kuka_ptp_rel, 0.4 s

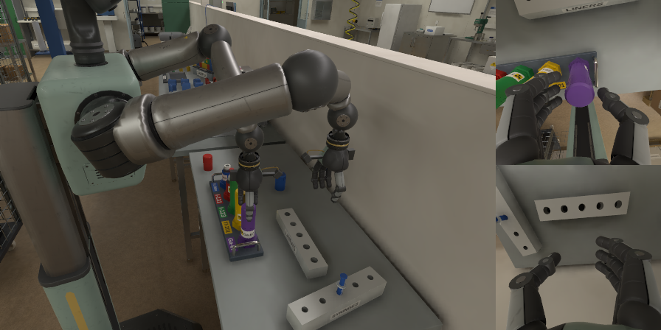R joints 112 25 -123 80 -71 23 63, 619 -205 220, 0 0 -100, 17 98 0, 55, tips 0 -37 145, 23 35 146, 0 35 147, -23 35 147. L joints 110 -11 -114 99 -60 15 -92, 399 -117 159, 1 0 -100, -38 -93 -1, 59, tips 0 40 145, 23 -35 146, 0 -37 146, -23 -34 147. Torso joints 827. Base. Camera 84 -775 721, 37 79 -49, 91 -41 2

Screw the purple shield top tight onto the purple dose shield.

R: GRIP(54.6)
L: PTP_REL {A1 -5.52, A2 2.10, A3 5.16, A4 -1.24, A5 -7.44, A6 -3.74, A7 39.98}
L: GRIP(43.6)
L: SET_thumb({thumb_x 0.0, thumb_y -5.3, thumb_z 0.1})
L: SET_index({index_x 0.0, index_y 4.0, index_z 0.1})
L: SET_middle({middle_x 0.0, middle_y 5.9, middle_z -0.2})
L: SET_ring({ring_x 0.0, ring_y 5.5, ring_z 0.1})
